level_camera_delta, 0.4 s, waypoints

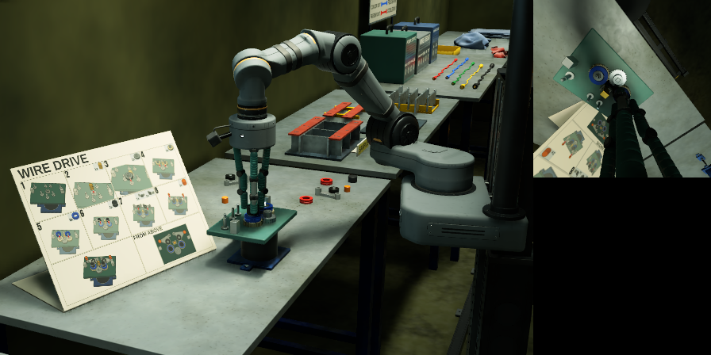R -27 557 1544, 1 100 1, 91 0 -42, 27. Base. Camera 699, 0 31 95, 100 -1 0

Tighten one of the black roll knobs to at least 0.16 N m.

R499500500500533501515 B500500500
